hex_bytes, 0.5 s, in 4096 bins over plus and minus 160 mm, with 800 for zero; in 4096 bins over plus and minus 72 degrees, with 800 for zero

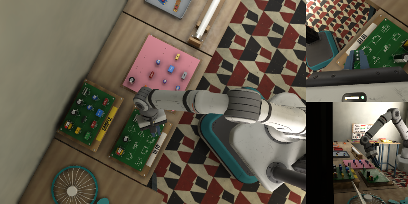R 8 1364 -4, 18 81 -56, -95 0 -31, 13. Camera 1430, 0 100 9, 100 0 0

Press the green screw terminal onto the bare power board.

B43C2EAAF531922B01FFF
